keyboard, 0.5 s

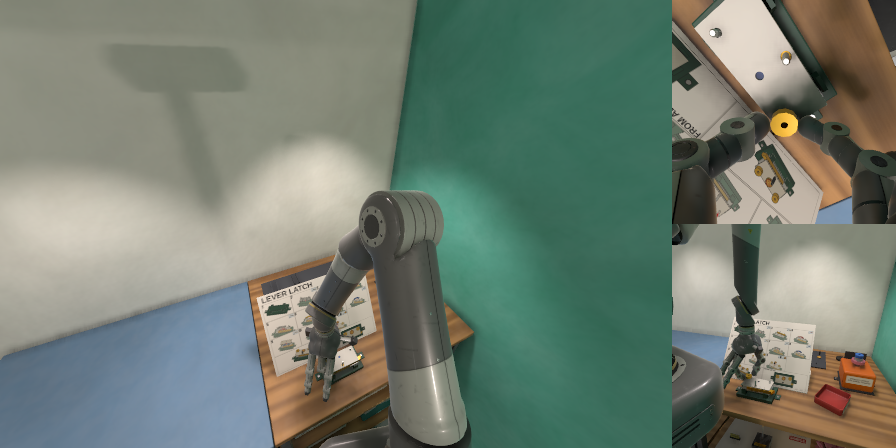R -33 829 392, 0 100 0, -24 0 -97, 25, tips 0 -25 175, 30 111 168, 0 23 177, -30 109 169. Base. Camera 906, 0 56 83, 100 0 0

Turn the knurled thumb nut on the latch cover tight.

> q55 x5 thumb 0 1 1 index 0 12 -9 middle 0 -2 0 ring 0 13 -10
